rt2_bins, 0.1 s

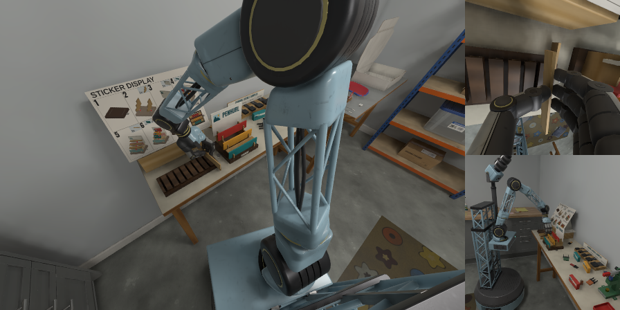R 564 182 937, 17 -30 -94, 45 -83 34, 0, tips 0 2 168, 30 25 179, 0 26 179, -30 26 179. Base. Camera 17 183 1507, 65 -18 -74, -27 -96 0

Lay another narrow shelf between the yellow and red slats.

0 118 117 131 128 127 148 255 128 128 128 128 128 128 128 128 128 128 128 128 128 128 128
